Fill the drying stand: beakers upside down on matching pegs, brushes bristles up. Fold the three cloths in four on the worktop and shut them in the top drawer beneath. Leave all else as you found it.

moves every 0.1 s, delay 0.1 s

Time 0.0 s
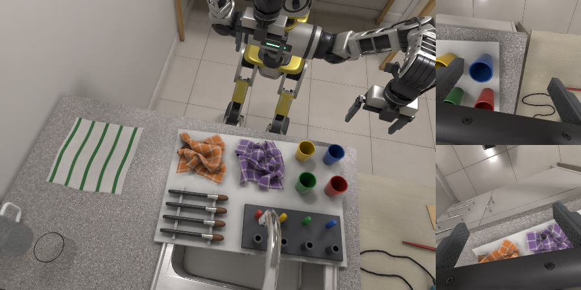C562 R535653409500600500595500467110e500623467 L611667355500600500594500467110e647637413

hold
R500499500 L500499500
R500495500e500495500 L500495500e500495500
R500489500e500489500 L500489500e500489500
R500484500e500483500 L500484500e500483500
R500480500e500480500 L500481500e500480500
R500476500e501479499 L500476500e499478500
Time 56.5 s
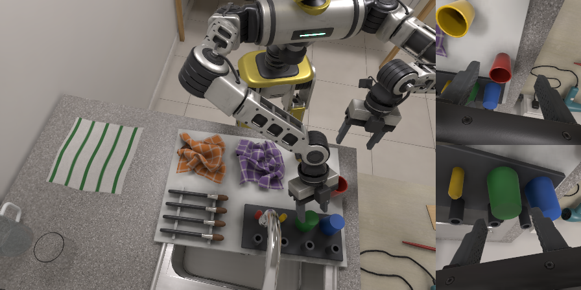C562 R566680296521586454592497538058e494609353 L598668341494597474598500478073e667635374

R496486508502502490500
R495491510503502486500
R494494511503503485500
R494495512503503484503
R494494512503503483500
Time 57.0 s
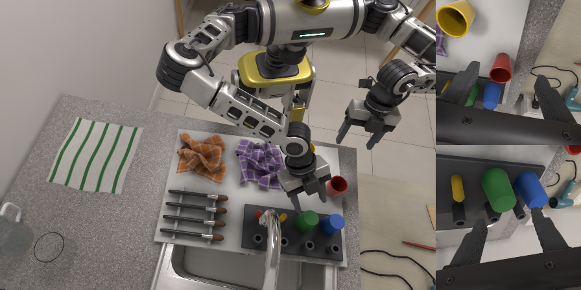C562 R563675302540581457590473533061e480612358 L598668341494597474598500478073e667635374

R493494512503503483500e472510516
R493494512502503484500
R494494512502502484500
R494494512503502483500
R493494512503503483500 L499500500
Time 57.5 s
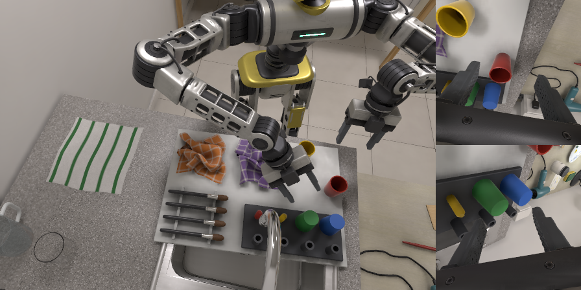C562 R559671308561568460579444526061e465619366 L598668341494597474598500478073e667635374

R493494512503503484500 L496501502
R493493512503503484500 L491503503
R493493511503503483500 L484505505
R493493511503502483503 L478507508
R493493512503502483500 L474508510
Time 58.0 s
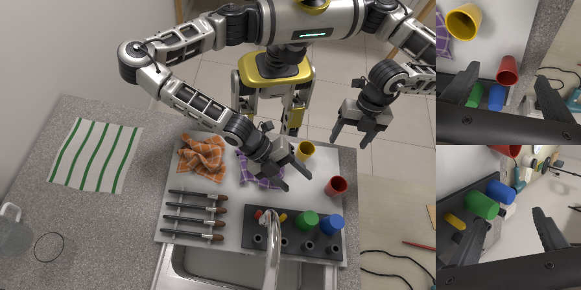C562 R555668314577549460559421517063e454628376 L591670343494597474598500479073e662636371

R492493512503503484500 L472509510
R492493512503503484500 L472509510
R492492511503503483500 L473510510
R492492511503502483500 L477512508
R492492511502502484500 L482513506
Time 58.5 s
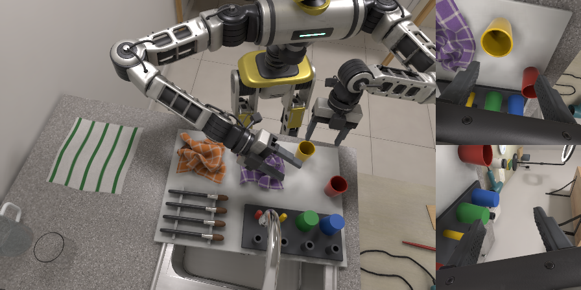C562 R550663320587527458533406508064e447639388 L577676347495597474598500479073e650638365

R495494508502502488500 L490511503
R497496505501502492500 L496508501
R498497504501501493500 L499506500
R498497505501500493500 L499507500
R496497505501501494500 L499507500
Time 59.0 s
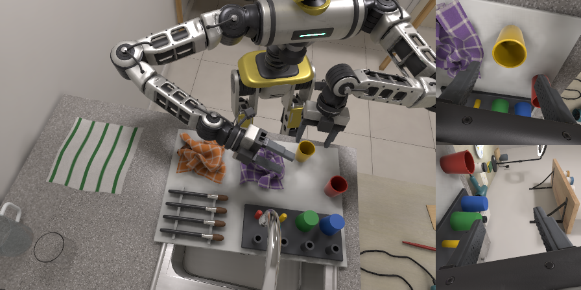C562 R547661323589513457516401504064e444647395 L573681348494597474598500479073e647640364

R496497504501501493500 L499509500
R496496505501501492500 L499511500
R495497505502502492503 L500512500e503504501
R495496504501502493500 L500514500e503505501
R496497503501501494500 L500517499e501507501
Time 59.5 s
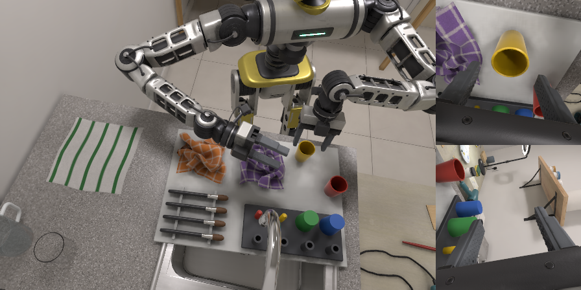C562 R545659326589503454503400501067e445657402 L573687348494596474598500478073e648643365

R497499502501501496500 L500518499
L500516499
L500512500
L500508499
L500504499
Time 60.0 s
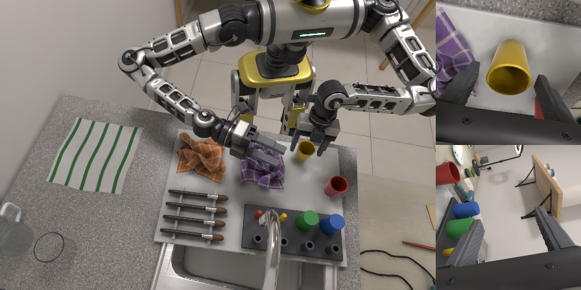C562 R544659326589500454500400500067e445659403 L573694347494597474598500479073e648647365

L500502500
hold
hold
L500500500500500500497
hold
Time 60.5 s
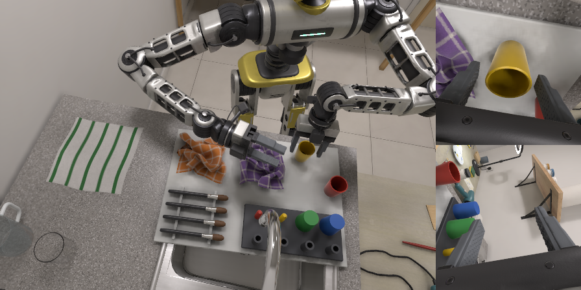C562 R544659326589500454500400500067e445659403 L573695347494597474598500478069e648647365

L500500500500500500497
hold
L500500500500500500497
hold
L500499500500500500497
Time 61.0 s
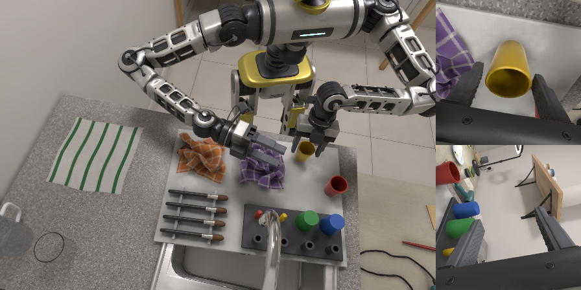C562 R544659326589500454500400500067e445659403 L573695347494597474598500479063e648647365

hold
L500500500500500500497
hold
L500500500500500500497
hold
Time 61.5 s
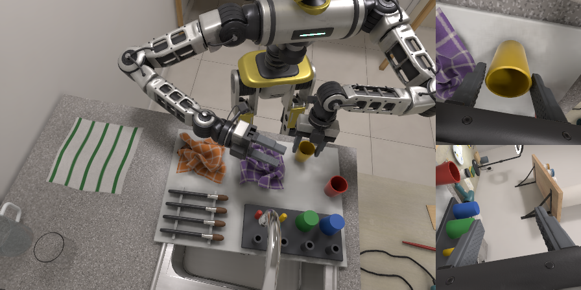C562 R544659326589500454500400500067e445659403 L573695347494597474598500479054e648647365

L500500500500500500497
hold
L500500500500500500497
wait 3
L500497500
L500492500
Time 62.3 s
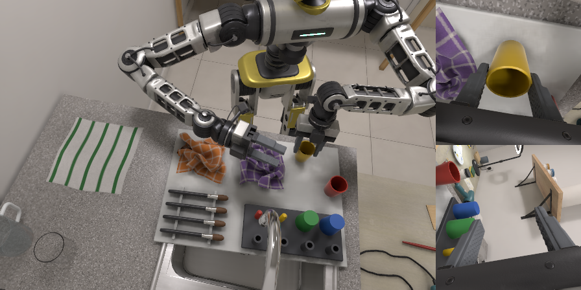C562 R544659326589500454500400500067e445659403 L573694347494597474598500479051e648647365

L499485500
L500478500
L500473500
L500470500
L499471500500500502500
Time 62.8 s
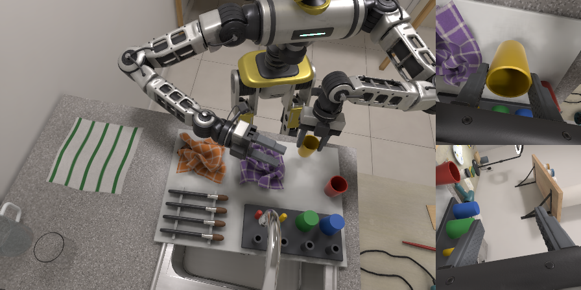C562 R544659326589500454500400500067e445659403 L573682347494596474598500478051e647641364

L499475499500500504500
L499481497501499507500
L497486495502499510500
L496492494502498513500
L495495493502498515500
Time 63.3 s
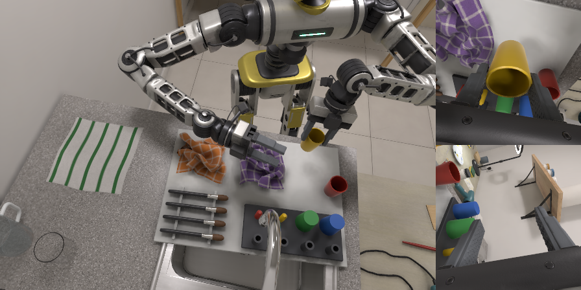C562 R544659326589500454500400500067e445659403 L572672346480595475597516480051e652640366

L495496493502498516500e519512508
L496497493502498516500
L496496493502498516500
L495496493502498516500
L495496493502498516500
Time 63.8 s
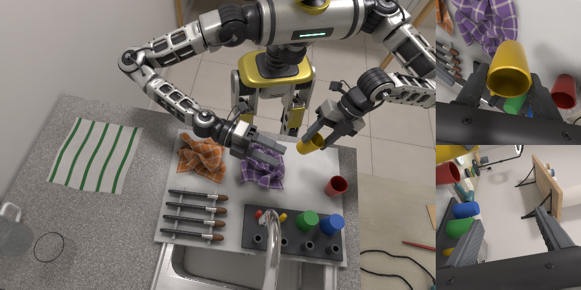C562 R544659326589500454500400500067e445659403 L570670341453585476588544485051e661648371

L496495493503498516500
L496495493503498516500
L496495492502498515500
L496495492502498515500
L496494493502498516500
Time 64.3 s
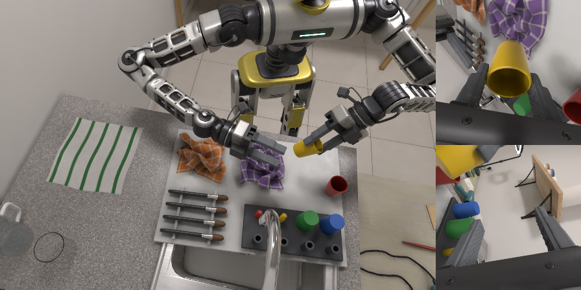C562 R544659326589500454500400500067e445659403 L567667337431569477572569489051e666658377

L496495493502498516500
L496494493502498516500
L497494492502498516500
L497494492502498516500
L497494493502498516500
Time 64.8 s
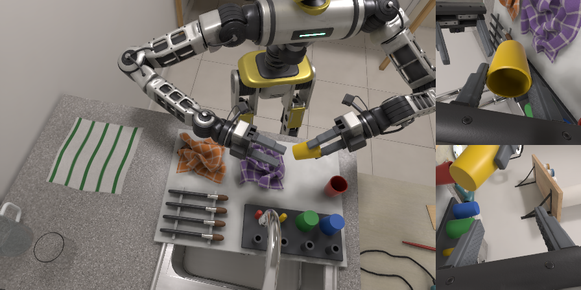C562 R544659326589500454500400500067e445659403 L566664333414545475548587493051e668668383

L497494493502498516500
L498494492503498516500
L498493492503498516500
L497493493502498516500
L498494493502498516500
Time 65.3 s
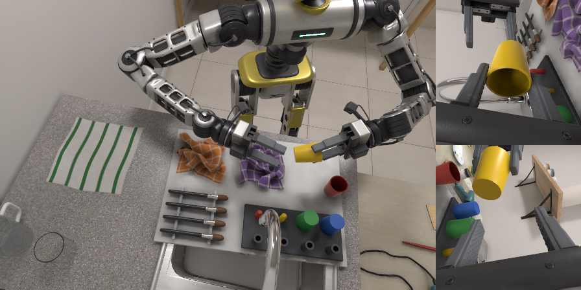C562 R544659326589500454500400500067e445659403 L565661329406519473520598498051e666678389

R501500500 L499495493502498514500
R502500500e502505500 L499495493502498512500
R505500500 L499496496501499509500
R508500500500500500497 L500498498500499505500
R514500500 L500499499500499502500
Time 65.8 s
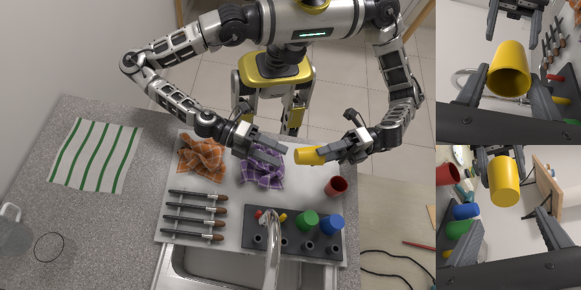C562 R546659326589500454500400500064e446660402 L564659326405500470501600499051e661685393

R519500500e504504486 L500499499500500501500
R521500500
R521500500
R520499500
R517499500500500500497
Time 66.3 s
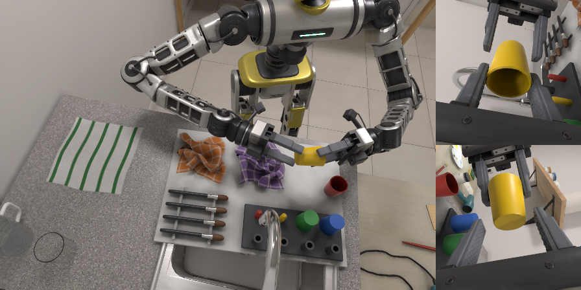C562 R557659327589500454500400500064e448659392 L565659326405500470500600499051e661686393

R512500501
R507501501
R503501500
hold
hold
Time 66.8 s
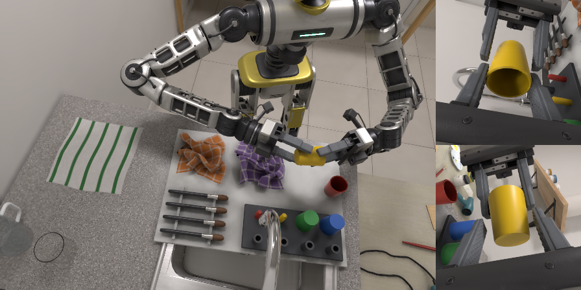C562 R561659327589500454500400500061e449656388 L565659326405500470500600499051e661686393

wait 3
R500500500500500500497
hold
R500500500500500500497
R500500500500500500497
R500500500500500500497
R500500500500500500497
